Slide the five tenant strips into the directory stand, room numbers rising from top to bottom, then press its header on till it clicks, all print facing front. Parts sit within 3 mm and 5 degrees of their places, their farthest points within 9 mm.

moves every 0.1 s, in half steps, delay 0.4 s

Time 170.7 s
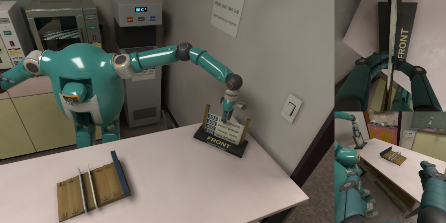C537 R316629457585530456455496411126t500425646i512574647m488574647e259670529 L582672467505600508449510414000t500509645i512492646m488492646e526603514

Lt500503500i500497500m500497500
L500502500
Li500498500
hold
L500498500i500498500m500499500
L500490500t500501500
L499480499m500499500
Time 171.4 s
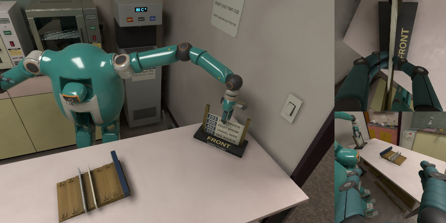C537 R317629457585530456455496411126t500425646i512574647m488574647e259670529 L582672468505599509449510414008t500513645i512489647m488488646e526603514

L493466490
L482456476499502499500
L463458452496504493500
L442466431493506487500
L427476418487508479500
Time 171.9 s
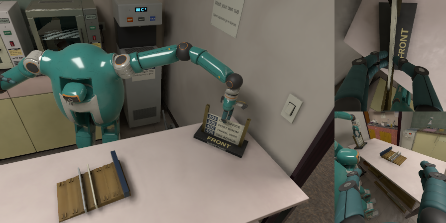C537 R317629457585530456455496411126t500425646i512574647m488574647e259670529 L581670467505599509449510414010t500514645i512487647m488487646e526603515

L417484413482510473500
L411490416477510472500
L408496416475512474500
L405502419477514480500
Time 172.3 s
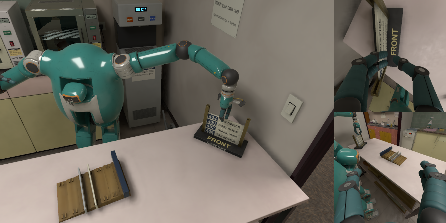C537 R317629458585530456455496411126t500425646i512574647m488574647e259670529 L574661458510599506448510415010t500514645i512486647m488487646e526601516

L404504423482514487500
L403506425487516496500
L400508428492516503500
L398510432494516506500
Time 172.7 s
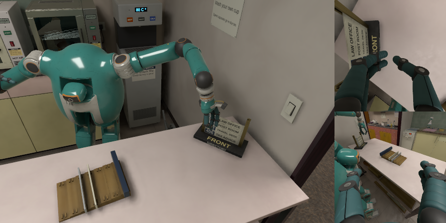C537 R317629458585530456455496411126t500425646i512574647m488574647e259670529 L556659439531594489443509418010t500514645i512486647m488487646e525599518

L397512436497518506500
L393514440497518506500e487512433
L390514443497518506500
L391514447497518506500
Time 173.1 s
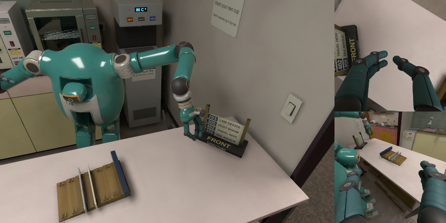C537 R317629457585530456455496411126t500425646i512574647m488574647e259670529 L535660422534591476435504424010t500514645i512486647m488487646e526601509

L390518452497516506500
L387522457497516506500
L386522461497516506500
L386524464503516508500
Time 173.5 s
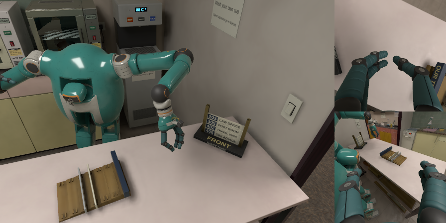C537 R317629457585530456455497411126t500425646i512574647m488574647e259670529 L511662408527591470425500433010t500514645i512486647m488487646e524605495

L386526467510514510500e452514421
L386528470520512509500
L387528471528512509500
L386534476535510507500
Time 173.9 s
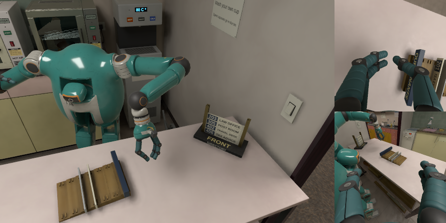C537 R317629457585530456455496411126t500425646i512574647m488574647e259670529 L487667398520592465418496443010t500514645i512486647m488487646e518609479

L388534478535508504500
L394536484530506501500
L404538488523506500500
L422538493514504500500
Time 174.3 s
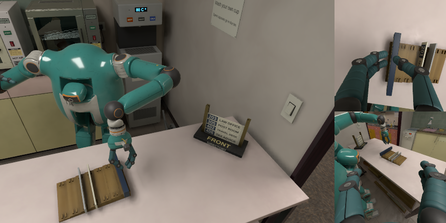C537 R317629457584530456455496411126t500425646i512574647m488574647e259670529 L461673391510597477413498451010t500514645i512486647m488487646e505613460

L442534496506502500500
L465524498503502500500
L480516500
L492508500
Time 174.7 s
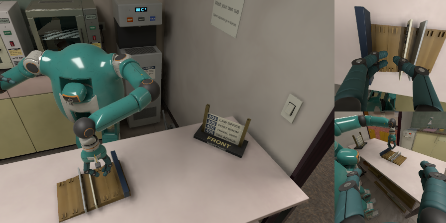C537 R316629457585530456455496411126t500425646i512574647m488574647e259670529 L438681388508600500410507456010t500514645i512486647m488487646e483619443

hold
hold
L500500500
hold
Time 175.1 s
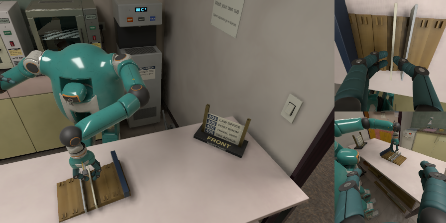C537 R317629457585530456455496411126t500425646i512574647m488574647e259670529 L429686387508600504410509458010t500514645i512486647m488487646e475623440

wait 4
L500502500
hold
hold
hold
L501508499
L501518499
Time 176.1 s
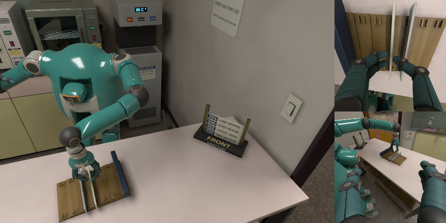C537 R317629457585530456455496411126t500425646i512574647m488574647e259670529 L428687387508600503410508458010t500514645i512486647m488487646e475623440

L501530499500500503500
L501536499
L501532499
L500522500
L500512500
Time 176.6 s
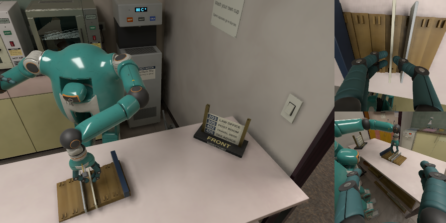C537 R317629457585530456455496411126t500425646i512574647m488574647e259670529 L428690387507600503410508458010t500514645i512486647m488487646e475624440

hold
L500500500
hold
hold
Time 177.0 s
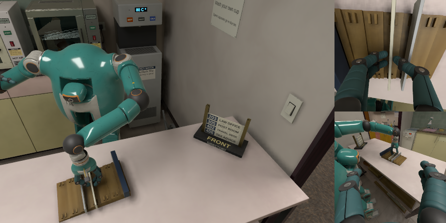C537 R317629457585530456455496411126t500425646i512574647m488574647e259670529 L429696387506600503410507458010t500514645i512486647m488487646e475628440

Lt500496500i500505500m500504500
hold
Lt500496500i500505500m500504500
Li500505500m500504500
Lt500499500i500501500m500499500
Lt500491496i500507497m500506498
Lt500483491i500513493m500512494
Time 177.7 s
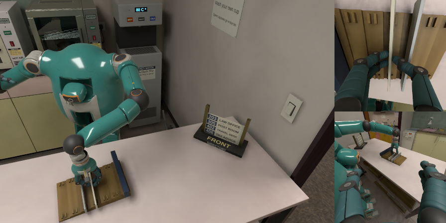C537 R317629457585530456455496411126t500425646i512574647m488574647e259670529 L429696387506600503410507458005t500512645i512489647m488489646e475628440

Lt500477487i500518491m500517492
L500494500
L500486500
L506472500500498500500
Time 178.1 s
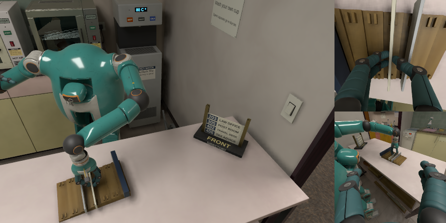C537 R317629457585530456455496411126t500425646i512574647m488574647e259670529 L429696387506600503410507458003t500511646i512491647m488490646e475628440

L517456500500494500500
L538444504494488500500
L562442509490478501500
L585442512483468503500
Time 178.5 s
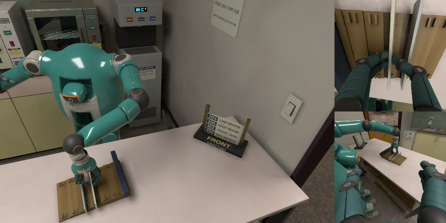C537 R317629457585530456455496411126t500425646i512574647m488574647e259670529 L429695387506600503410507458000t500509645i512492646m488492646e475627440

L595448516475460503500e597458561
L598454519467454504500
L595460521465450504500
L593464523465448504500
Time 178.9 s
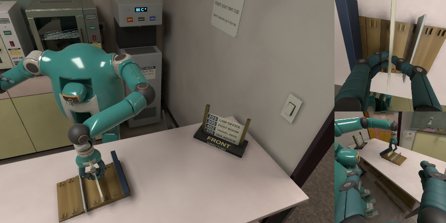C537 R316629457585530456455496411126t500425646i512574647m488574647e259670529 L437684388506600499414505449000t500509645i512492646m488492646e483621443

L589466524466446508500
L589468524470442510500
L589470524476440513500
L588470526482438516500
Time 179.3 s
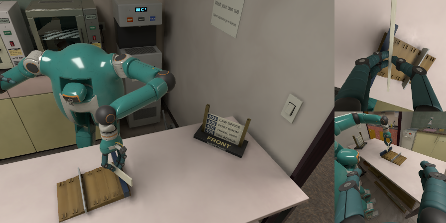C537 R317629457585530456455496411126t500425646i512574647m488574647e259670529 L458673391507597478436488424000t500509645i512492646m488492646e504613459

L588472529486438517500
L586474530489438520500
L585474531487436521500
L583474533487436521500
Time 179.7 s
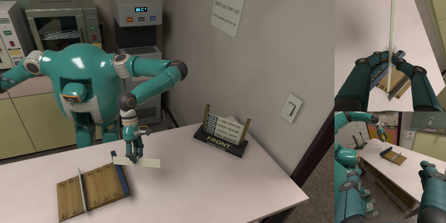C537 R317629458585530456455496411126t500425646i512574647m488574647e259670529 L478666396514591461474465410000t500509645i512492646m488492646e517609477

L579478534487436521500
L581478536486436523500t500480489
L580478538484436521500
L579478540484436521500
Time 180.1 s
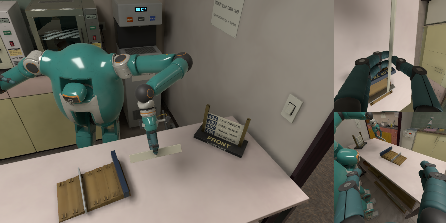C537 R317629457585530456455496411126t500425646i512574647m488574647e259670529 L497660403520589459524455414000t500509644i512492646m488492646e523606491

L576480543484436521500
L578482544484436521500
L579482548484438521500
L579482551483438520500e497494557
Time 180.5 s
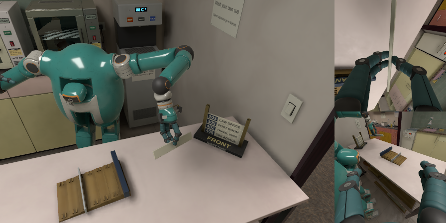C537 R317629457585530456455496411126t500425646i512574647m488574647e259670529 L515655411525588460567455441000t500509645i512492646m488492646e525602505

L578482553483438520500
L578484555486440520500
L580484561490442524500
L579486562497444528500
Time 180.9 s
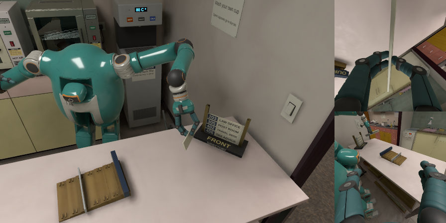C537 R317629457585530456455496411126t500425646i512574647m488574647e259670529 L532651421529588462592464486000t500509645i512492646m488492646e525599517

L579486562504444533500
L580490567508446537500
L580492570511450537500
L579494571511456534500
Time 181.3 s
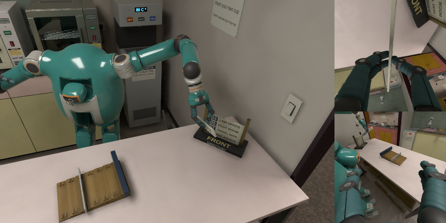C537 R317629457585530456455496411126t500425646i512574647m488574647e259670529 L549647434530589466593481532000t500509645i512492646m488492646e523598528

L573498571510462530500
L565504568508470523500
L554508557506476514500
L538510541501484507500
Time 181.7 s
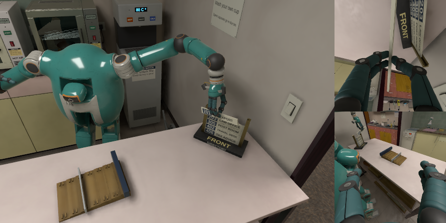C537 R317629457585530456455496411126t500425646i512574647m488574647e259670529 L566645449515597480575502566000t500509645i512492646m488492646e524597527

L523510528501490501500
L513506516501494499500
hold
L500500500500500500500
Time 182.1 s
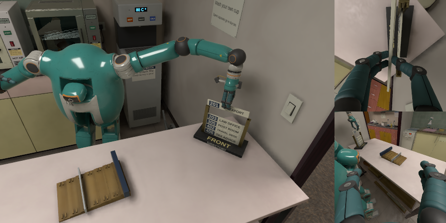C537 R317629457585530456455496411126t500425646i512574647m488574647e259670529 L579646464500599487556511582000t500509645i512492646m488492646e525599521

hold
hold
hold
hold
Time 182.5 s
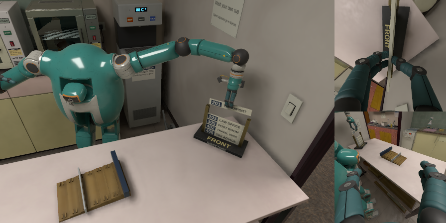C537 R317629457585530456455496411126t500425646i512574647m488574647e259670529 L583648468500599488552511585000t500509645i512492646m488492646e525599521

Li500518491m500517492
L499498499
hold
L500498500
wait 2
L500504500500500503500
L500508500
L500514500
L499516501
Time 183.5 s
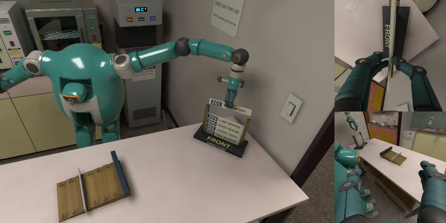C537 R317629457585530456455496411126t500425646i512574647m488574647e259670529 L582647467500599488552511585000t500509645i512492646m488492646e525599521

L494514503
L493512504
L496514504501498501500
L499518501503500503500
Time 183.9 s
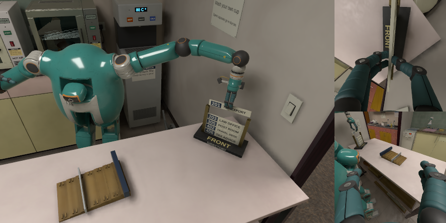C537 R317629457585530456455496411126t500425646i512574647m488574647e259670529 L582650467499599488552511585000t500509645i512492646m488492646e525599520

L500524500504500507500
L501530499506500509500
L503536500504500507500
L500538500
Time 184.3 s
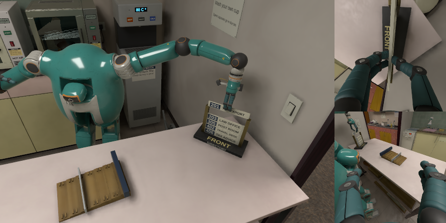C537 R317629457585530456455496411126t500425646i512574647m488574647e259670529 L582653468498599488551511585000t500509645i512492646m488492646e525599522

L499530501
L499518501
L499508501
hold
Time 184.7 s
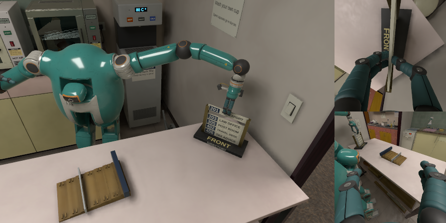C537 R317629457585530456455496411126t500425646i512574647m488574647e259670529 L582660467493599491551512585000t500509645i512492646m488492646e526601517

hold
hold
Lt500486493i500513494m500512494
L500498500t500496499i500504499m500504499
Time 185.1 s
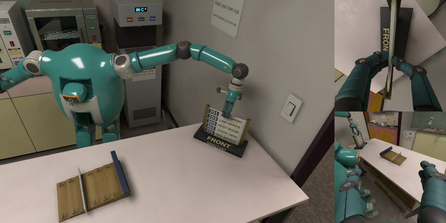C537 R317629457585530456455496411126t500425646i512574647m488574647e259670529 L582663467493599491551511585000t500509645i512492646m488492646e526602517

Lt500501500i500499500m500499500
L500496500t500502500i500498500m500498500
L500490500t500503499i500497499m500497499
L499480499t500504500i500495500m500496500
L493466490t500512500i500488500m500488500
L483458477500504497500t500510500i500489500
L463464455496508490500t500507500e499496521
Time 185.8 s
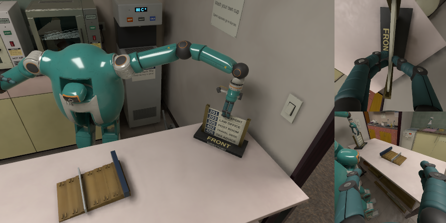C537 R317629457585530456455496411126t500425646i512574647m488574647e259670529 L582663467493599491551511585005t500512645i512490647m488490646e526602517

L445474433492512480500
L434488425486516472500
L425498425483518466500
L418506423480520466500
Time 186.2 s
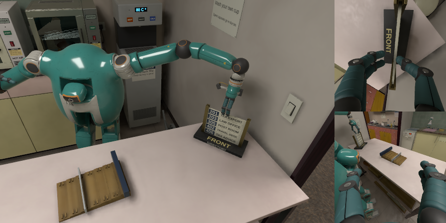C537 R317629457585530456455496411126t500425646i512574647m488574647e259670529 L579655464495599491553511584025t500522645i512479646m488480646e526601517

L413512423479524467500
L408516425483524477500
L404518426490524487500
L401522429497524494500
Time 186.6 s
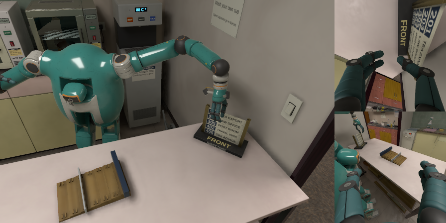C537 R317629457585530456455496411126t500425646i512574647m488574647e259670529 L565653448516597480564505577029t500524645i512477646m488478646e524599526

L401524432499522499500
L398526437500520500500
L397526442500520500500
L394528447499518501500
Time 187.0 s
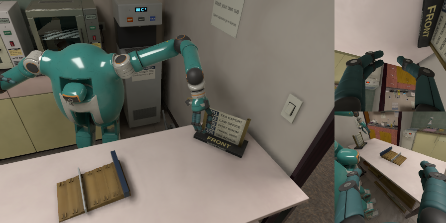C537 R317629458585530456455496411126t500425646i512574647m488574647e259670529 L546656431527590467577501564029t500524645i512477646m488478646e524598525

L393528452499514504500
L393528457499512504500
L391530462500510506500e493516428
L390530466507508510500e482516417
